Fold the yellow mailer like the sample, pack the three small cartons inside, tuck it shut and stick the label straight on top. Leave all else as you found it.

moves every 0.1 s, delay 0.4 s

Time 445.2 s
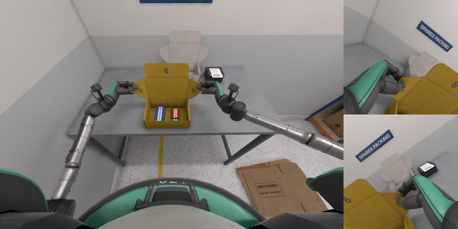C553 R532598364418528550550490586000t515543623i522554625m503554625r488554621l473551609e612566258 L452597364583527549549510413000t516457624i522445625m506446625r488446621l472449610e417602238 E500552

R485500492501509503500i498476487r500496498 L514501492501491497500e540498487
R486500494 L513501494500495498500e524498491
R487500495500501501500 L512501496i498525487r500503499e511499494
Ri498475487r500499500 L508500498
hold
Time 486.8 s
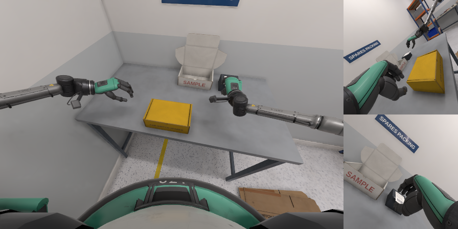C553 R574606377511575565512434574031t515524624i521570625m504570625r488571622l473573609e614552266 L446601348548586518420551468023t515472624i521434625m504434625r487434621l472431609e376540262 E500552

hold
R500499500
hold
hold
hold
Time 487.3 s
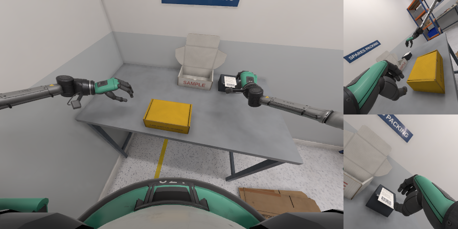C553 R592607386515575564516434574031t515524624i521570625m504570625r488571622l473573609e614552266 L446601348548586518420551468023t515472624i521434625m504434625r487434621l472431609e376540262 E500552

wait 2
R500519503508501498500e491513508
R501538506515501496500e481529515
R500547510518500495500e471539519
R501541513517500496500e465538520
R502527516512500497500
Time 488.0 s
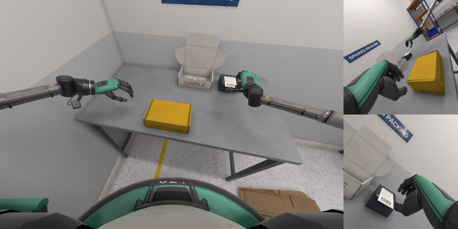C553 R592607386515575565516433573031t515524624i521570625m504570625r488571622l473573609e614552266 L446601348548586518420551468023t515472624i521434625m504434625r487434621l472431609e376540262 E500552

R503514519506500498500
R505504522
R505501521
R504500513
R501500505
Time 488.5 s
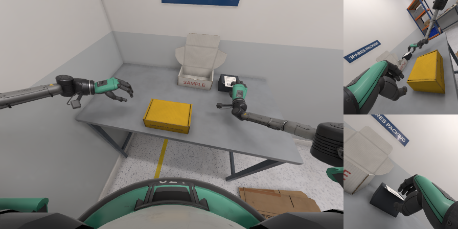C553 R593625393520555581512416553031t515524624i521570625m504570625r488571622l473573609e600568275 L446601348548586518420551468023t515472624i521434625m504434625r487434621l472431609e375540262 E500552

hold
Rt500503500i500498500m500497500r500497500l500498500
Rt500505500i500495500m500495500r500495500l500495500
Rt500505500m500495500r500495500
Rt500505500i500495500m500495500r500495500l500495500
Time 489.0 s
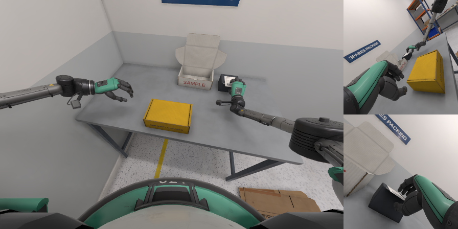C553 R595626400520554582511416553031t515524624i521570625m504570625r488571622l473573609e592571280 L446601348548586518420551468023t515472624i521434625m504434625r487434621l472431609e376540262 E500552

R501500500t500504500i500495500m500495500r500495500l500495500
Rt500504500i500495500m500495500r500495500l500495500
Rt500504500i500495500m500495500r500495500l500495500
Rt500504500i500495500m500495500r500495500l500495500
Rt500504500i500495500m500495500r500495500l500495500
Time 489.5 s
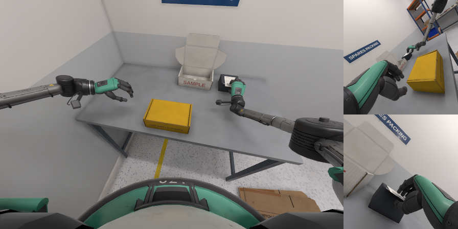C553 R595626400520554582511416553019t515530624i521564625m504563625r488564622l473567609e592571281 L446601348548586518420551468023t515472624i521434625m504434625r487434621l472431609e376540262 E500552

Rt500505500i500494500m500499500r500495500l500494500
Rt499505500i500500499m500500499r500495500l500494500
Rt499505500i500501499r500496500
Rt500506499r500499500
Rt501506498i500495499m500498499r500498499l500498500
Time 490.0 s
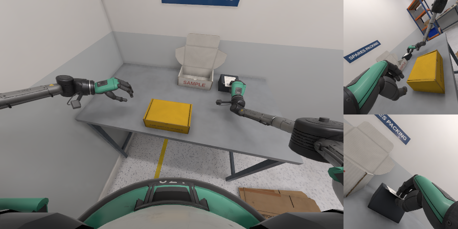C553 R595625400520554582511416553006t516536624i521557626m504557626r488556622l472558609e592571281 L446601348548586518420551468023t515472624i521434625m504434625r487434621l472431609e376540262 E500552

Rt502512495i499490497m500496498r500496498
Rt502519492i499486496m500493498r501495498
R500500500t502519492m501494498r501495498
R500495499t502517493i499488495m501494498
R499489498i499488495
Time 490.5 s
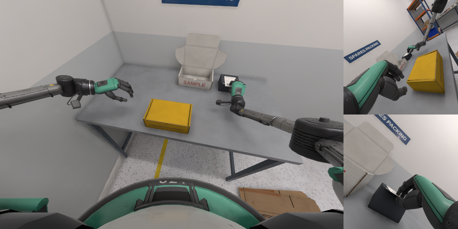C553 R595625400520554582511416553002t515540624i521557625m504557625r487554622l472553609e592571281 L446601348548586518420551468023t515472624i521434625m504434625r487434621l472431609e376540263 E500552

R499483497i499488495
R498479494m500495498
R498474491501500500500
R497470488502500500500
R497467486503500500500e523482486
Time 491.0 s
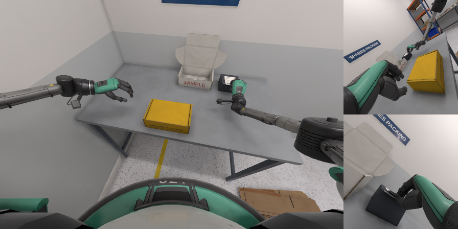C553 R595622399520554582511416553000t515543623i520554625m504554625r488552621l472552609e594569279 L446601348548586518420551468023t515472624i521434625m504434625r487434621l472431609e376540262 E500552

R497469486
R498480491
R499492497501499500500
R500499500
hold
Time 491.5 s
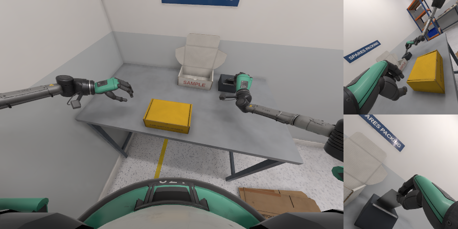C553 R593606393521552583511414550000t515544623i520554625m504555625r488549620l472552609e607560272 L446601348548586518420551468023t515472624i521434625m504434625r487434621l472431609e376540262 E500552

hold
Rt502514494i500488495m500494497
hold
R501499500
hold
